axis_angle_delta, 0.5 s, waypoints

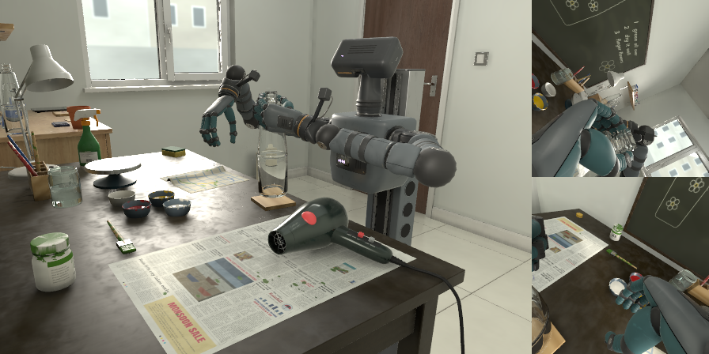R 438 -204 179, -5 25 -97, 98 20 0, 46, tips 15 17 124, 21 77 126, 4 78 125, -12 78 122, -27 80 109. L 356 -87 307, -35 -87 34, -93 37 0, 27, tips 14 -23 124, 21 -65 125, 3 -65 125, -12 -75 121, -27 -79 109. Camera 977 797 392, -54 -79 -28, -82 57 1

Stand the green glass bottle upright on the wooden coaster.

right position: 0.0 0.0 0.0; rotation: -0.99 0.07 0.10 0.1; thumb: 0.0 0.1 0.0; index: 0.0 0.0 0.0; middle: 0.0 -0.1 0.0; ring: 0.0 0.0 0.0; little: 0.0 0.0 0.0
left position: 0.0 -0.7 -0.8; rotation: 0.69 0.68 0.23 0.1; gripper: 1.3; thumb: 0.4 -2.7 -0.8; index: -0.1 1.6 -0.5; middle: 0.1 0.6 -0.2; ring: 0.0 0.3 0.0; little: 0.0 0.2 0.0
